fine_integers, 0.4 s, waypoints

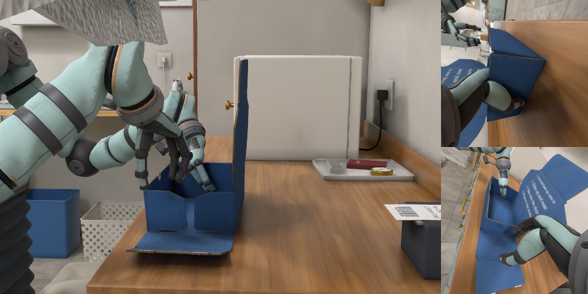R 500 -191 111, -6 7 -100, 59 81 2, 50, tips 12 8 104, 17 71 105, 3 71 106. L 557 94 20, 54 -4 -84, 0 100 -5, 3, tips 13 -26 104, 18 -41 105, 6 -42 104. Base. Camera 645 -1000 298, -7 98 -17, 100 7 0
50007,-19068,11086,-9393,-29110,-790,5028,1235,814,10445,1728,7111,10512,302,7093,10553,55695,9359,1984,-216,25746,-603,313,1261,-2585,10385,1777,-4085,10493,643,-4230,10384,0,0,0

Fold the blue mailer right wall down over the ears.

49150,-23515,9938,-12546,-26576,-1533,5064,1242,770,10399,1732,7105,10515,305,7113,10556,55881,9376,1119,-159,25563,-683,0,1766,-6092,8486,1458,-1823,9150,454,-3381,9829,-6,14,3
